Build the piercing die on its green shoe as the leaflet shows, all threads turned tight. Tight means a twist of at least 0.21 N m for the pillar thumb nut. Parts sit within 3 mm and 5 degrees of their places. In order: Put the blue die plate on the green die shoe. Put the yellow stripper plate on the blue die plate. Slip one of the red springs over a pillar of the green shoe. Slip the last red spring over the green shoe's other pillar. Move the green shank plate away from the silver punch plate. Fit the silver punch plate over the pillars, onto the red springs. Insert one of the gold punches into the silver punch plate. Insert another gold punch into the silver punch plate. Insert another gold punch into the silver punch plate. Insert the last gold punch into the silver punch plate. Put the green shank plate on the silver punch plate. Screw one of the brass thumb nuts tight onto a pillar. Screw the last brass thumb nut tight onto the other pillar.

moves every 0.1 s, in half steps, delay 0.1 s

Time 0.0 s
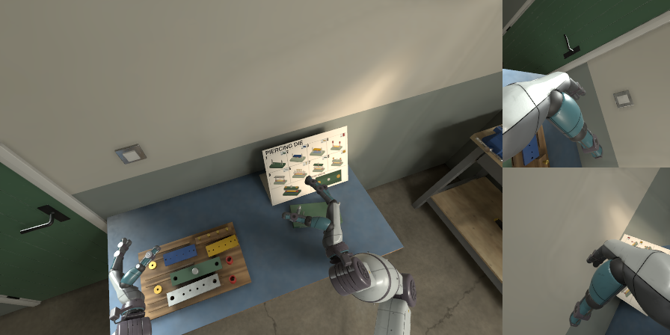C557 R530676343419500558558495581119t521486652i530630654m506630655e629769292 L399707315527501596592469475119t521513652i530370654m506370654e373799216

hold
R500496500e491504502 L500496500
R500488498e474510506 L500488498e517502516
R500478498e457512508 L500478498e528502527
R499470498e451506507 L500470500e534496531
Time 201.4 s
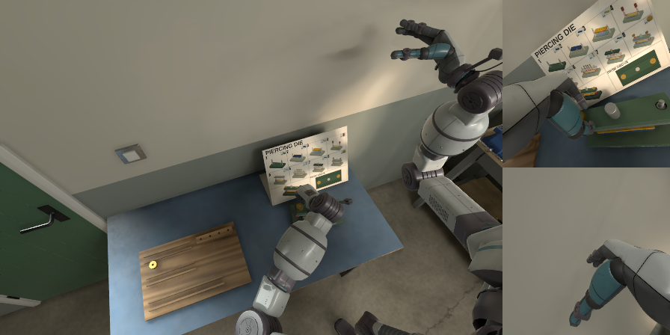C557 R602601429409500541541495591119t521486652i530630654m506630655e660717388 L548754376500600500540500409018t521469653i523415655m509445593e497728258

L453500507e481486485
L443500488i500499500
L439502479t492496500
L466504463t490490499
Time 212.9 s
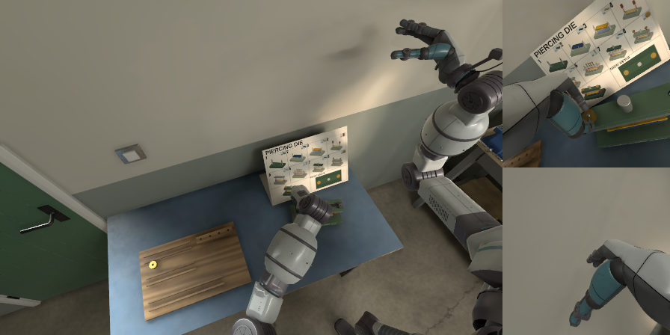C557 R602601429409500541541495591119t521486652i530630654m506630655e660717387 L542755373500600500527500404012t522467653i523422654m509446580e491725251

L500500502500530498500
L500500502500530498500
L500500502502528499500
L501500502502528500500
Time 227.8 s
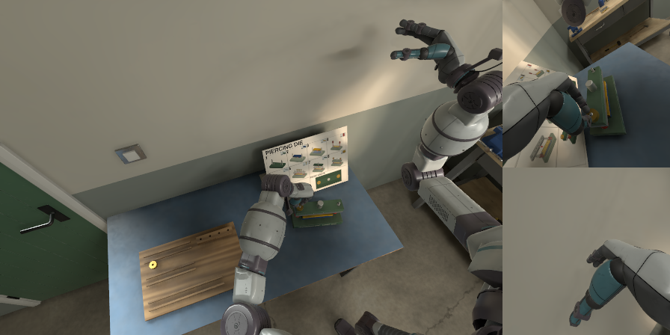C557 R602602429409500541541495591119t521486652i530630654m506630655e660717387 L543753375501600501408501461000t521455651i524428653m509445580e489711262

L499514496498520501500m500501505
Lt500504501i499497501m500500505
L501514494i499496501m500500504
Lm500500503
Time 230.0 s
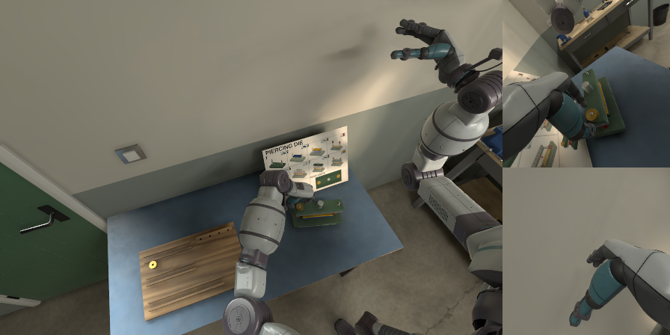C557 R602601429409500541541495591119t521486652i530630654m506630655e660717388 L543751375501600501404501472026t521474653i522410655m509446592e489708264

L505496487498498501500
L503516488
L501522496
L500526500
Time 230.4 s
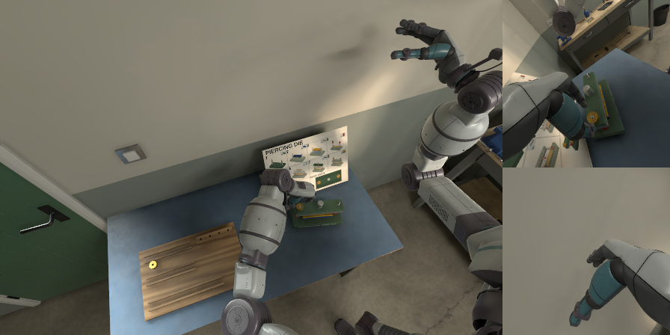C557 R602601429409500541541495591119t521486652i530630654m506630655e660717388 L543750373500600500404500471026t521474653i522410655m509446592e489709263

L500524500
L500516500
L500508500
hold
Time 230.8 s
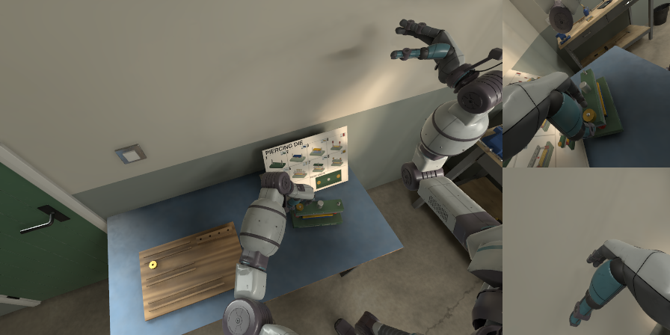C557 R602601429409500541541495591119t521486652i530630654m506630655e660717388 L543754373500600500404500471026t521474653i522410655m509446592e490711263

L500502500
hold
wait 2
L500500500500468500500t500498500i500503500e486500474
L500502500500436500500t501494499i501507499m500500499
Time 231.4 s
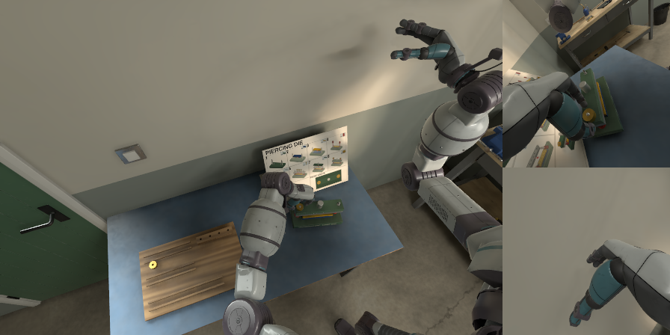C557 R602601429409500541541495591119t521486652i530630654m506630655e660717388 L543755373500600500405500470026t521474653i522410655m509446592e489711261

L498502500500418500500t500499500i500501500m500500501
L499502498500416498500t500497500i500504500m499500500
L500500500502416499500t500502501i500499501m500500501e495540452
L500502500502414499500t500497500i500504500m500500499e509552461
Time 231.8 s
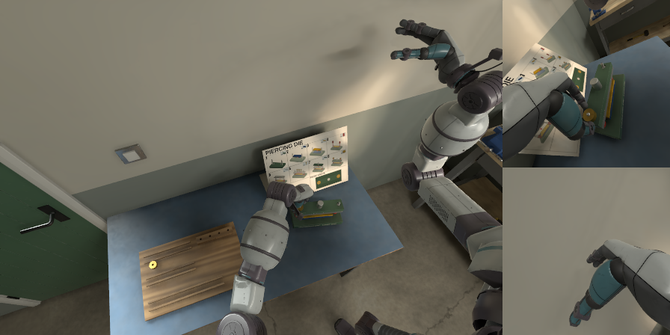C557 R602601429409500541541495591119t521486652i530630654m506630655e660717387 L543755373500600499436499423020t522470653i522414655m508446593e485714250

L500504500502412500500t500501500i500499500m500500501
L498498500502410500500
L500500498502410500500m500500501
L500502498501412502500
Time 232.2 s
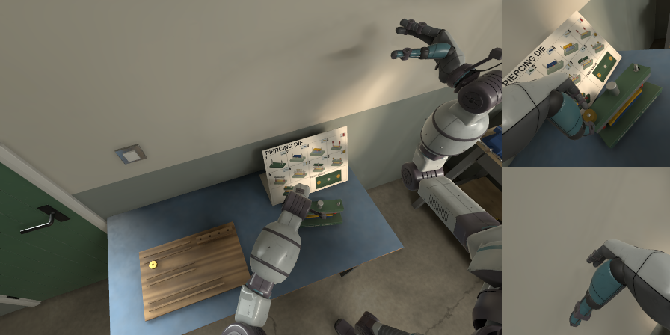C557 R602601429409500541541495591119t521486652i530630654m506630655e660717387 L543755373501600500492500400021t522471653i523414655m508446593e489723248

L500498500501426502500
L500500500500444502500
L500500500500468502500
hold
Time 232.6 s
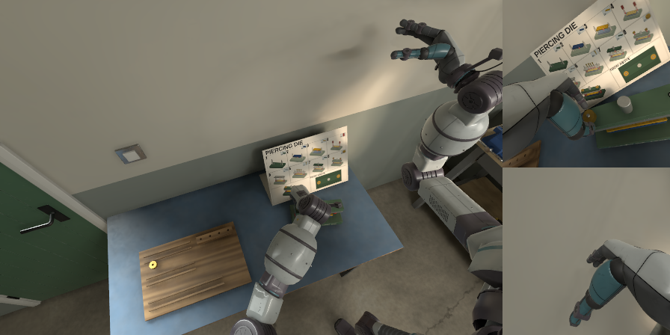C557 R602601429409500541541495591119t521486652i530630654m506630655e660717387 L543755373501600500538500408021t522471653i523413655m509446593e495729252

hold
Lt500499500i500501500
Lt500496500i500505500
Lt500495500
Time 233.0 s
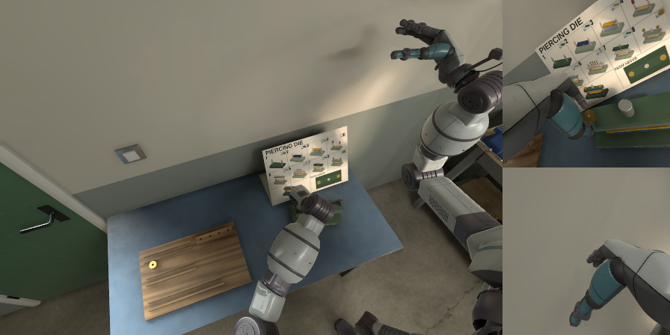C557 R602601429409500541541495591119t521486652i530630654m506630655e660717387 L542755373500600501540500408021t522471653i523414655m509446593e495729252

L500500500i501505500
Lt500501500i501505500
Lt501495499i501505499m500500499
Lt501485496i501513496m500500496
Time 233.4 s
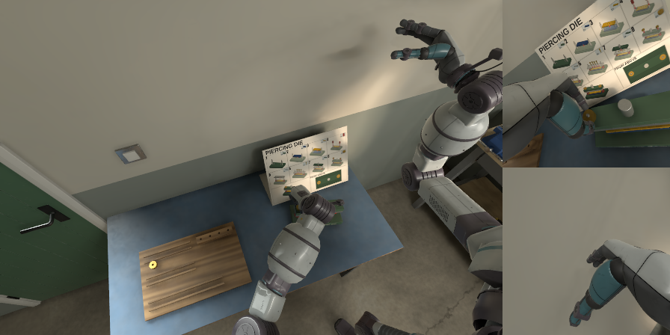C557 R602601429409500541541495591119t521486652i530630654m506630655e660717387 L543755373500600500540500408016t521469653i524420655m509446593e495729252

Lt502479495i503518494
Lt502479495m500500496
Lt502478494i503518494m500500496
Lt503477493i503520493m500500496
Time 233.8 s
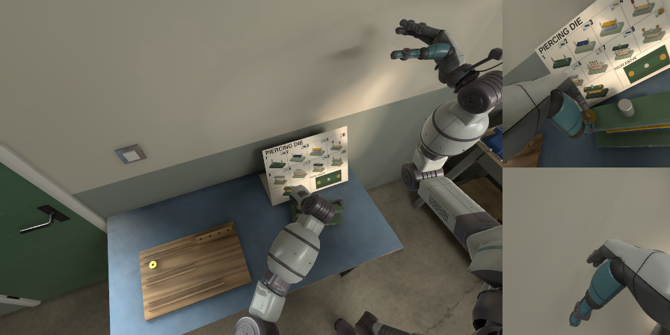C557 R602601429409500541541495591119t521486652i530630654m506630655e660717387 L542755373500600500540500408013t521467653i524422654m509446588e495729252

Lt503476493i503521493m500500496
Lt503475493i504522492m500500496
Lt503471491i504526490m500500496
L500500502500508500500m500500496
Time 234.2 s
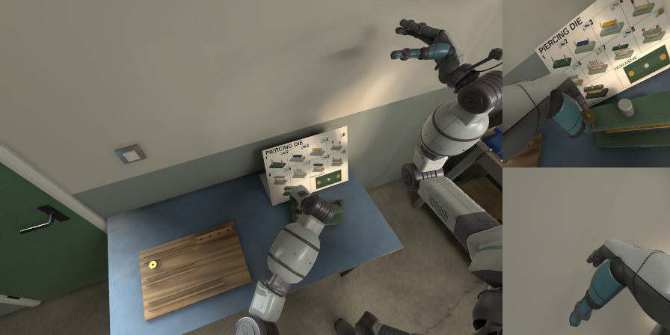C557 R602601429409500541541495591119t521486652i530630654m506630654e660717387 L542755373500600500540500408013t521467653i524422654m509446583e495729252

L500500502500518500500m500500496
L500500502500526500500m500499497
L500500502500528500500
L500500502500530500500e480482487
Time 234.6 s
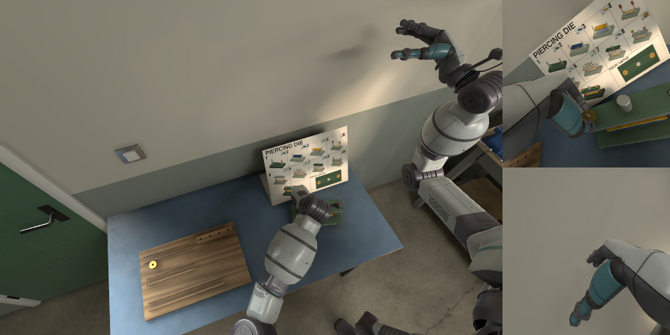C557 R602601429409500541541495591119t521486652i530630654m506630655e660717387 L542755373500600500526500403013t523466653i523422654m509445579e492727250

L500500502500530500500
L500500502500528498500
L500500502500528498500
L500500502502530499500t497473491
